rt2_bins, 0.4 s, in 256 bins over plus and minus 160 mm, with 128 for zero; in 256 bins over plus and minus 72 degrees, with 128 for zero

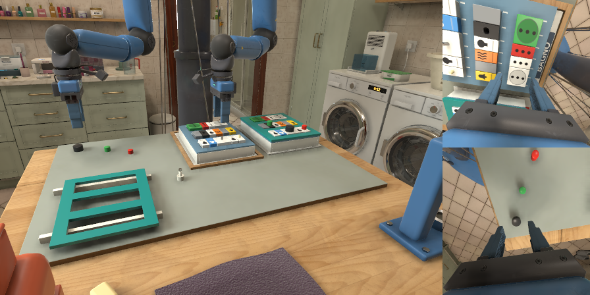R 327 -371 108, 1 0 -100, 98 20 1, 49. L 263 66 89, 1 0 -100, -98 -21 -1, 58. Base. Camera 1164 -70 386, -90 14 -41, 14 99 2

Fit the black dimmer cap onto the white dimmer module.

0 129 117 91 128 128 129 136 142 192 152 128 128 128 98 128 128 128
